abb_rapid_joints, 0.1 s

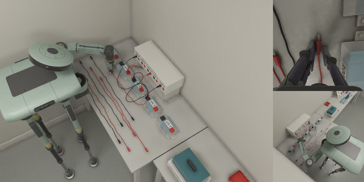R joints -93 102 86 127 -102 -86 -119, 560 177 18, 0 0 -100, 100 -9 0, 18. Torso joints 589. Base. Camera 52 -1091 1669, 29 49 -82, 86 -51 0
MoveAbsJ [-92.6,102.1,86.3,127.3,-101.9,-85.7,-119.2], vmax, fine, tool0;
g_MoveTo 18.4;
Set_torso [588.6];
Set_base [0.0,0.0,0.0];

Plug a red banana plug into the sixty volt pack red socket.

g_MoveTo 0.4;
Set_base [0.2,0.0,0.0];
